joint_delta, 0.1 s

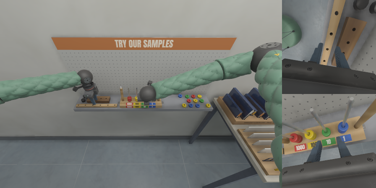R joints 92 32 -117 123 -140 74 106, 689 -37 88, 58 0 -82, 0 -100 0, 41. L joints 77 59 -94 110 78 -78 -38, 705 328 60, 0 -1 -100, 100 0 0, 34. Torso joints 760. Base. Head 0 44. Camera 147 4 672, 72 -1 -70, -1 -100 0

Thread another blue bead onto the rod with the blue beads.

R517563477523488470474500 L502501501501502498499500 T497 B500500500 E501500
